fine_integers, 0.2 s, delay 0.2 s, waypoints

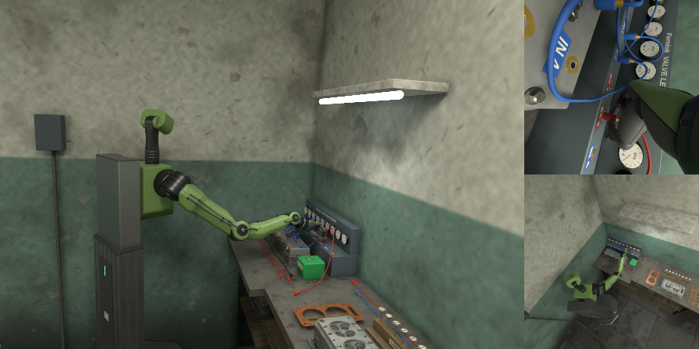R 714 -532 921, 28 -81 -51, 94 33 -1, 0, tips 16 36 106, 18 58 109, 7 44 66, -10 42 58. Base. Camera -709 -1416 1513, 71 68 -16, 70 -72 5
71369,-53219,92070,12678,18013,-7322,33,1599,3554,10649,1823,5789,10855,667,4383,6579,-983,4184,5779,0,0,0

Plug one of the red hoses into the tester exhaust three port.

71469,-53281,92178,12705,18017,-7251,1718,1705,2570,10637,1723,7035,10731,667,4284,7379,-980,4064,6639,25,0,-10
